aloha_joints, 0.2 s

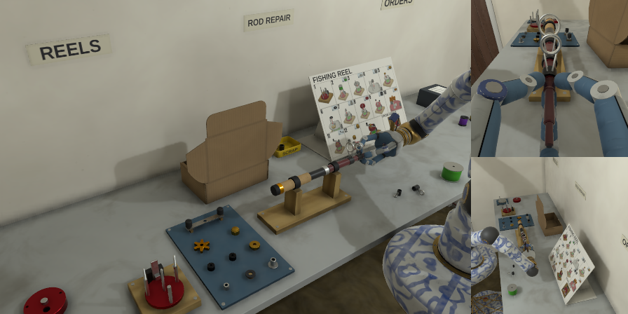R joints 69 52 22 100 45 94 -27, 412 -133 109, 25 97 -7, 83 -25 -50, 12, tips 0 -15 147, 12 8 146, -11 6 147. Torso joints 437. Base. Camera -4 864 703, 60 -62 -51, -73 -69 -1
[1.206, 0.909, 0.388, 1.746, 0.780, 1.642, -0.465, 0.08, 0.000, -0.015, 0.147, 0.012, 0.008, 0.146, -0.011, 0.006, 0.147, 0.437, 0.000, 0.000, 0.000]

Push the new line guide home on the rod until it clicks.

[1.228, 0.935, 0.364, 1.655, 0.743, 1.707, -0.440, 0.11, 0.000, -0.017, 0.146, 0.014, 0.010, 0.145, -0.014, 0.007, 0.146, 0.437, 0.000, 0.000, -0.001]
